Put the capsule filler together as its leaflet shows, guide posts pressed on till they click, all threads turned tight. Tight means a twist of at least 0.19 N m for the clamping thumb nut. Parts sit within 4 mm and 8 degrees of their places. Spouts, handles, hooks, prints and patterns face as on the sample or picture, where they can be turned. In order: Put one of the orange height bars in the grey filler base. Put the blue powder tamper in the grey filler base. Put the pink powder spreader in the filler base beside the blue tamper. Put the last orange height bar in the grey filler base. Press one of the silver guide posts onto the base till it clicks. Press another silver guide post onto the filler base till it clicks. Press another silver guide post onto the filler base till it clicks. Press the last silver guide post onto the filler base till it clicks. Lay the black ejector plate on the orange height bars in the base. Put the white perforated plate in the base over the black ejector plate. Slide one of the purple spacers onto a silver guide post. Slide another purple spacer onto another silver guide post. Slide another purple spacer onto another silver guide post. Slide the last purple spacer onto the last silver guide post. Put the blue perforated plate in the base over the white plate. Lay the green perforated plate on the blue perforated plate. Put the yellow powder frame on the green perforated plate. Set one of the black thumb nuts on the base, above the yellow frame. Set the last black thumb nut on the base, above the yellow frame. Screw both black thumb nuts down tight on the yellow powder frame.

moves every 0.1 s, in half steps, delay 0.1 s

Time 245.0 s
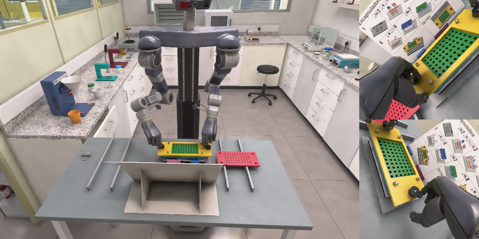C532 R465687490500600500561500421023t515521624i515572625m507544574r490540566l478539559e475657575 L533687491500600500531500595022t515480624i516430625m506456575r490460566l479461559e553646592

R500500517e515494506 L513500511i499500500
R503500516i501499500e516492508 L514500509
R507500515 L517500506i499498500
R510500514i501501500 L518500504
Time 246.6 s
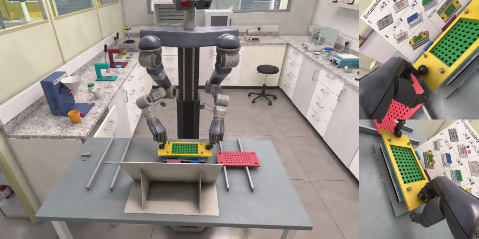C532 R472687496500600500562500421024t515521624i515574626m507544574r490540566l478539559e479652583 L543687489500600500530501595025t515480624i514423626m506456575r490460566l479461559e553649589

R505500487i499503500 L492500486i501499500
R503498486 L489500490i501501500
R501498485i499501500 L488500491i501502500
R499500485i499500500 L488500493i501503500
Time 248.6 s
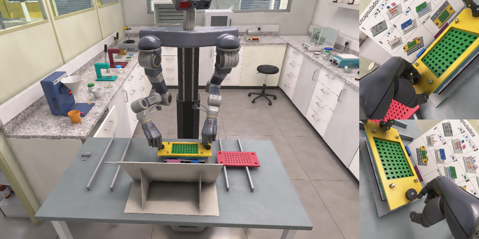C532 R467687486500600500561500421022t515521624i515571625m507544574r490540566l478539559e472658573 L533687491500600500531500595023t515480624i515428625m506456575r490460566l479461559e554647592

R526498503 L513500511
R524498509500498500500 L514498509i499500500
R516500508500470500500 L515498506i499499500
R507500505500432500500 L516500504i499498500
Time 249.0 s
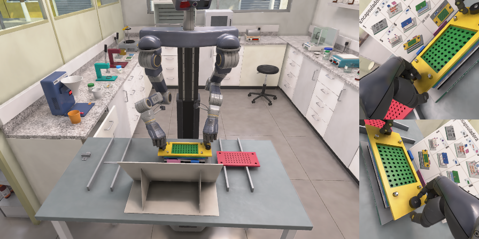C532 R473687487500600500564500423023t515521624i515573626m507544574r490540566l478539559e471658573 L536687494500600500531500595022t515480624i516431625m506456575r490460566l479461559e554645594

R500500500500414500500 L515500499i499497500
R499500497501410498500 L515500495i499496500
R499500497501410498500 L515500493i499495501
R500498500500412500500 L515500493i499493501
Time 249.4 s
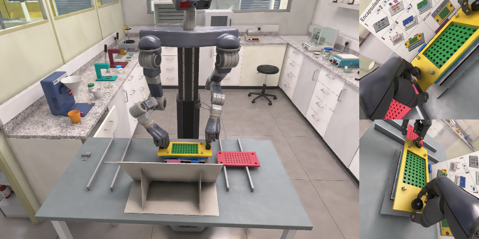C532 R473687487500600500597500477023t515521624i515573626m507544574r490540566l478539559e460662556 L539687494500600500531500595021t515480624i516432624m506456575r490460566l479461559e555645594

R502498501500440500500 L514502490i498492501
L513502488i498491501
L512500490i498490501
R500500500500500500500 L516498491i499490501
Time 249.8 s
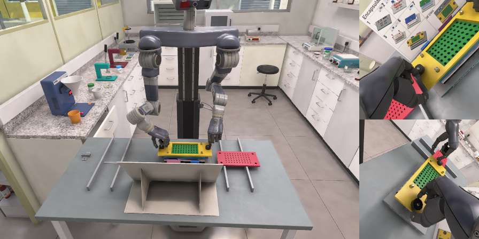C532 R473687487500600500599500512023t515521624i515573626m507544574r490540566l478539559e457662549 L542687492500600499531501595022t515480624i515430625m506456575r490460566l479461559e555646593

L512498485i500492501
L505500474i500498500
L496500471i501504500
L488500474
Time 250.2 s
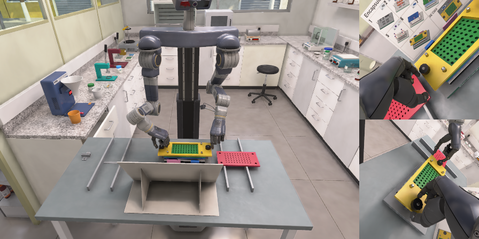C532 R473687487500600500599500512023t515521624i515573626m507544574r490540566l478539559e456662549 L544687488500600500531500595026t515480624i514421626m506456575r490460566l479461559e556651587

L480500480i501504500
L474498484
L470498493
L470500500500498500500
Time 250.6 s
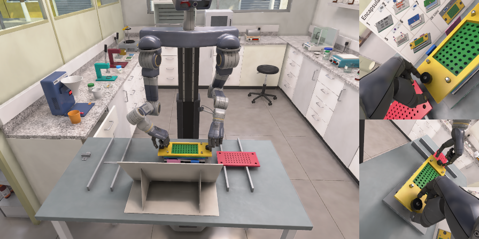C532 R473687486500600500599500512023t515521624i515573626m507544574r490540566l478539559e456662549 L539687483500600500531500595024t515480624i515426626m506456575r490460566l479461559e557654582

L480500503500474500500
L492498504500440500500e474490512
L499498504500424500500
L499498502500420500500
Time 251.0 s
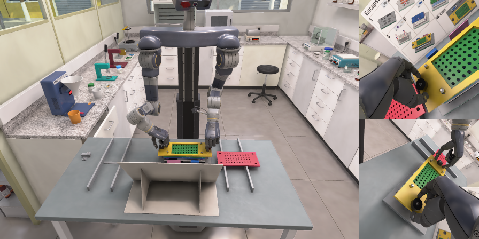C532 R473687487500600500599500512023t515521624i515573626m507544574r490540566l478539559e456662549 L536687483500600500502500600024t515480624i515426626m506456575r490460566l479461559e553652583

L500500500500420500500
L503500499498418499500e466510464
L502498501500418500500
L502498501500422500500e447504453
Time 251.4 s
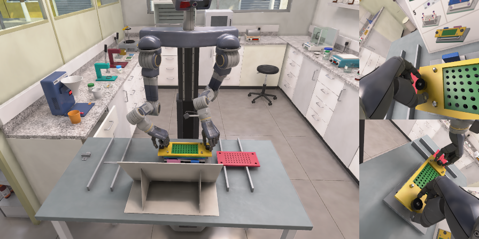C532 R473687486500600500599500512023t515521624i515573626m507544574r490540566l478539559e456662549 L535687483500600500444500583024t515480624i515426626m506456575r490460566l479461559e546654576

L502498501498448499500
hold
L499500504499498502500
L501500503
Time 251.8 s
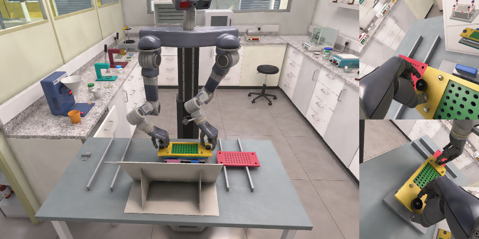C532 R473687486500600500599500512023t515521624i515573626m507544574r490540566l478539559e457662549 L535687483500600500421500562024t515480624i515426626m506456575r490460566l479461559e540654573

hold
L502500501500500500500
R499500502500510500500
R499500502500534500500
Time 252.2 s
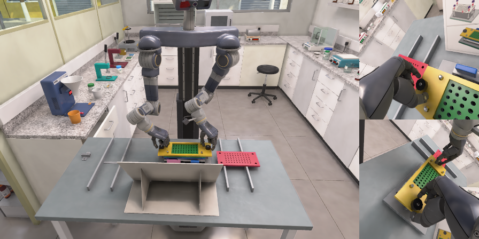C532 R473687486500600500599500511023t515521624i515573626m507544574r490540566l478539559e457662550 L536687483500600500421500562024t515480624i515426626m506456575r490460566l479461559e540654572

R501498503500544500500
R502498501499526502500
hold
hold
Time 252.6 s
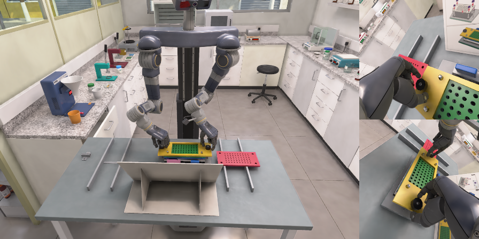C532 R473687486500600500599500489023t515521624i515573626m507544574r490540566l478539559e459662554 L536687483500600500421500562024t515480624i515426626m506456575r490460566l479461559e540654572

R500500500500500500500t500502500i500496500 Lt500498500i500504499
Rt500505500i500493500 Lt500496500i500506499
Lt500496500
Rt500504500i500493500 Lt500496500i500504500
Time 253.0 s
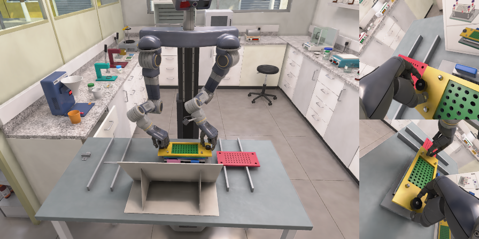C532 R473687486500600500599500489018t515524624i515569626m507544574r490540566l478539559e459662554 L536687483500600500421500562020t515478624i515430625m506456575r490460566l479461559e540654572

Rt500504500i500498499 Lt500496500i500503500
Rt500504500 Lt500496500i500503500
Rt500504500 Lt500496500i500498500
Rt500504499i501491499 Lt500495499i500505499m500500499r500500499
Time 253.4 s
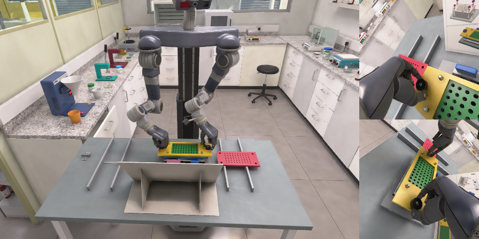C532 R473687486500600500599500489014t515527625i515568625m507544574r490540566l478539559e459662554 L536687483500600500421500562016t515475625i515432625m506456575r490460566l479461559e540654572

Rt501511497i503484496m500500497r500500497l501500498 Lt501488497i502512497m500500497r500500497l500500498
Rt502517494i504477493 Lt501482494i502519494
R501500503500502500500m500500497r500500497l501501497 L502500501500502500500i502518495m500500497r500500497l501500497
R501500503500526500500t502518494m500500497r500500497 L501500503502532501500t501481495i502518495m500500497r500500497e521500518
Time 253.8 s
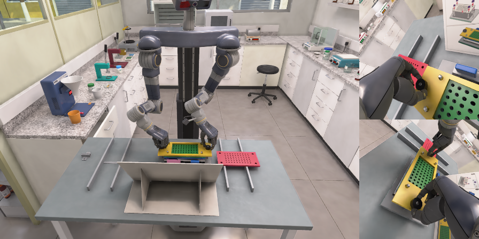C532 R473687486500600500599500489012t515528624i516565626m507544572r490540563l479539557e460662555 L536687483500600500421500562013t515473624i515434625m506456572r490460564l479461557e540654572

R499498502500558500500m500500497l501500498 L501498503500568500500t501483495i502516496m500500497r500500497l501499497
R500498504499574502500m500500497r500500497l500500498 L503498503500588500500t501491498i501508498m500500497r500500497e555494548
R501498503499580502500m500500497r500500497l500500498 L503500503500594500500m500500497r500500497l500500498
R501498503500582500500e554476573 L503500503500596500500t500489497i502511497m500500497l500500498
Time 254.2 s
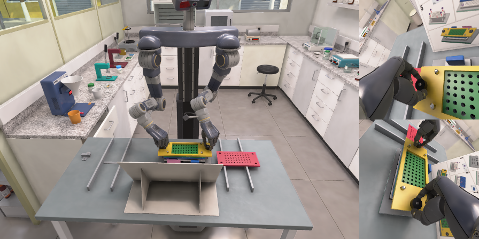C532 R473687486499600501586501448012t514528624i516565626m507544568r490540560l479540555e467660568 L536687483500600501462499593013t516473624i515433625m507456568r490460560l479460554e551653581

R499498502498580499500m500500497r500501497l500501498 L501500503500596500500t499487497i502513497m500500497r500499497l500500498
R502498501497556501500 L502500501500596500500t499485496i503515496m500500497l500499498
R502498501499524502500m500500497l500501498 L502500501499596502500t499483495i503517495m500500497
L500498500499568502500t499482494i503518494m500499498r499499499l500499499
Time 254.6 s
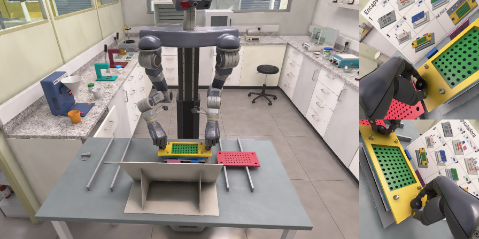C532 R473687486500600500552500414012t514528624i516565626m507544565r490541557l479541552e475656578 L536687483500600501533499594013t517472624i515433625m507456565r490459557l479460552e559655579

Rt504519495m500501498r499501499l500501499 L500498500500530500500l500499499
Lr499499499
L501498503500500500500i502517495r500498499
Rt505520494i502481494r500502499
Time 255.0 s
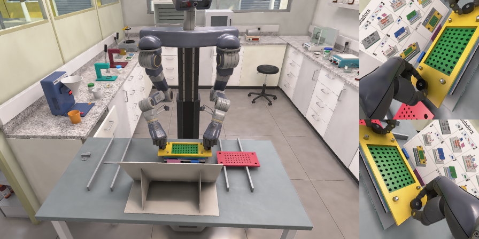C532 R473687486500600500551501414013t514527624i516564625m507545563r490542556l478542551e475656578 L536687483500600500554500584013t516473624i516434625m507455563r490459556l478459551e559656577

hold
R501498503500520500500 L501498503500520500500
R501498503500550500500 L501500503500548500500
R501500503500566500500 L502500501500564500500
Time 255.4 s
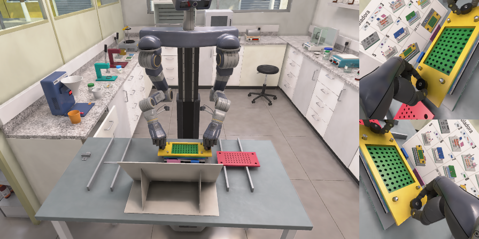C532 R473687486500600501541501409013t516527624i515564626m507545563r490543556l478542551e477653582 L536687483500600500562500578013t516472624i515434625m507455563r490457556l478459551e560657574

R501500503500568500500 L502498501502568501500
R502498501498548499500e516480525 L500498500502550501500
R502498501497520501500 Lt498483495i503518494
L499498502500504500500
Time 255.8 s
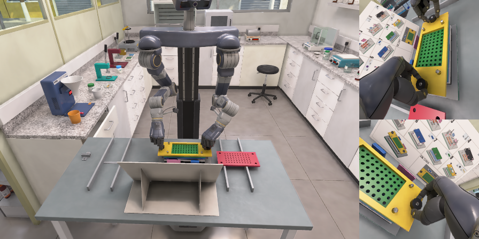C532 R473687486500600500502500400013t515527624i515564626m507545563r490543556l478542551e482649588 L536687483500600500588500547013t517472624i515434625m507455563r490457556l478459551e562660564

hold
R502498501500502500500
R502500501501526498500e497500503 L501498503500516500500
R501500503501556498500e492500505 L501498503500536500500
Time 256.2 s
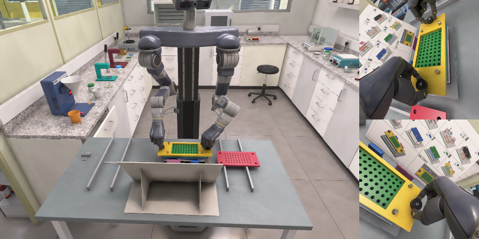C532 R473687486500600500498500400013t515527624i515564626m507545563r490543556l478542551e481649588 L536687483500600500589500545013t516472624i515434625m507455563r490457556l478459551e562661563

R504500501500576500500e492504497 L502498501500548500500
R504500501500584500500e498512478 L502500501500552500500
R502500501500588500500 L502500501500554500500
R502498501499570502500e511518457 L502498501501542498500
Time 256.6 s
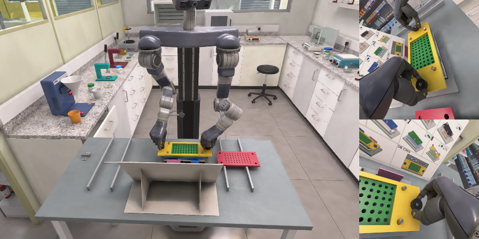C532 R473687486501600500445501416013t514527624i515564626m507545563r490543556l478542551e482651584 L536687483500600500599500511013t516472624i515434625m507455563r490457556l478459551e564662551

R502498501499534502500 L502498501500520500500
L501498503500506500500
hold
Rt508520494 Lt497483495i504519494
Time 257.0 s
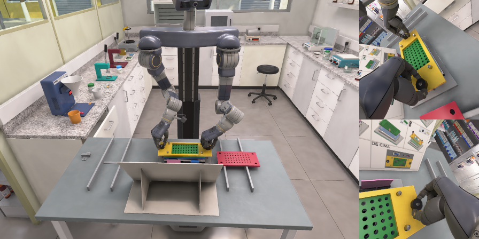C532 R473687486500600500427500431012t513528624i515564626m507545563r490543556l478542551e482652582 L536687483500600500600500496013t516472624i515434625m507455563r490457556l478459551e565662548

Rt504510498i501490498 Lt498491498i502510498
Rt499500500i499500500 Lt501500500i499500500
Rt500499500i500501500 Lt501501500i499499500
Rt500497500i500502500 Lt501503500i500498500
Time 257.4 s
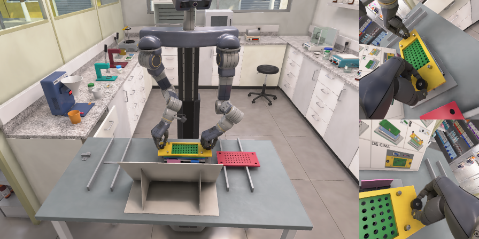C532 R473687486500600500427500431014t513526624i515566626m507545563r490543556l478542551e482652581 L536687483500600500600500496015t516473624i515432625m507455563r490457556l478459551e565662548

Rt501497500i501503500 Lt499503500i500497500
Rt501493500i500508500m500500502r500499502l500499501 Lt499505500i500496500m500501503r500501502l500501501
Rt501496500i500507499m500499507r500496504l501498505 Li500496500m500501507r500500504l500502505
Ri500504499m500498507r500499505l500499503 Lt499503500i500498500m500502507r500501504l500501504
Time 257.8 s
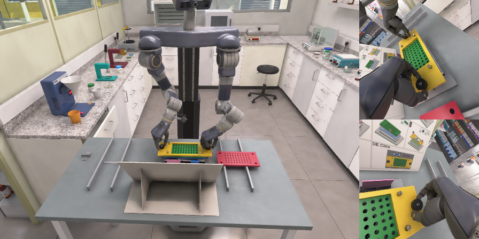C532 R473687486500600500427500431022t513521624i515571626m507545564r490543557l478541552e482652581 L536687483500600500600500496020t516477624i515428625m507456565r490458557l478459551e565662548

Rt501500500m500499507r500499503l501499505 Lm500501507r500502506l500501503
Rt501500500m499500505r500501504l500499504 Lr500502505l501500502
R499500502500480500500 L499500502500478500500m500499503r500501504
R499500502500442500500m500500502r500501503l500499502 L499500502500442500500t500501500l501500502
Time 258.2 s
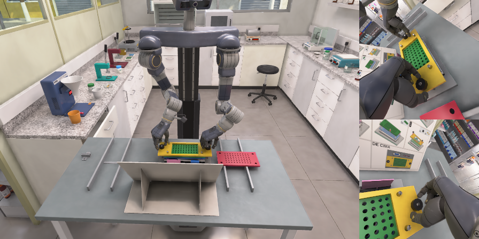C532 R473687486500600500429500430023t514520624i515573625m506543572r490541562l478540558e481652582 L536687483500600500600500498022t515479624i515427625m507457572r490460564l478461556e564662550

R499498504500414500500r500500502l501500501 L499498504500418500500m499500501r500500502l500500502
R498498506500406500500m500500501l501500501 L498498506500410500500
R497498503500406500500r500499501 L497498503500410500500m500500501l500500502e481476591
R498498499500406500500r500499501 L498500499498410499500
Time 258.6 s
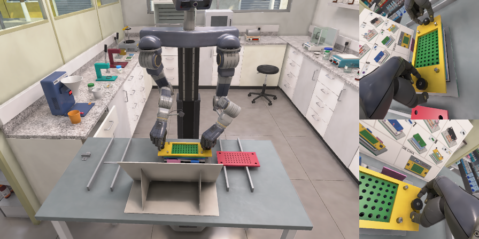C532 R473687487500600501484501401024t515520624i515574625m506543574r490541565l479539559e473651588 L536687483500600501583499556023t515480624i515427625m506457574r490460566l478461558e561659569

R501500498500406500500 L500500500499410497500
R502500501501406498500r500499501 L500500500501410498500
R502498501501404498500 L500498500498430499500
R502498501499404497500 L500498500497466501500
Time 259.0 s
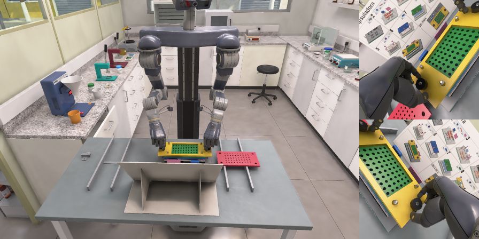C532 R473687486499600501552501415024t515520624i515574625m506543574r490540566l479539559e465657577 L536687483500600501531499595023t515480624i515427625m507456574r490460566l479461559e558654581

R500500500500406500500
R502500501500406500500
R501500503501404498500
R499500502502406501500
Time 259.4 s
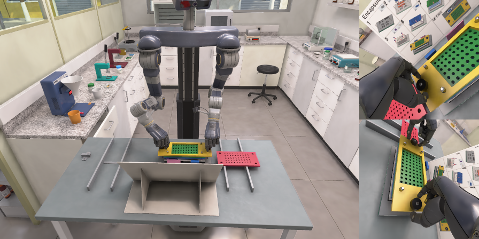C532 R473687486500600500595500470024t515520624i515574625m506543574r490540566l479539559e461662557 L536687483500600500523500597023t515480624i515427625m507456574r490460566l479461559e558653582

R499498502502428501500
R501498503500466500500
R500500504500492500500
hold
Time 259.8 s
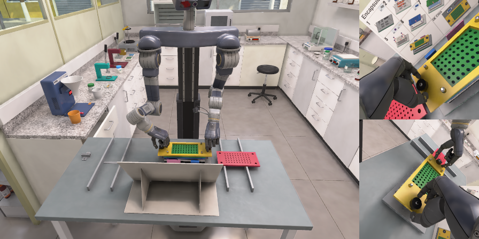C532 R473687486500600500599500512024t515520624i515574625m506543574r490540566l479539559e459662548 L536687483500600500523500597023t515480624i515427625m507456574r490460566l479461559e558653582

hold
hold
R501498498500490500500e486500493 L499500502500496500500
R503498499500482500500e471500485 L499500502500494500500
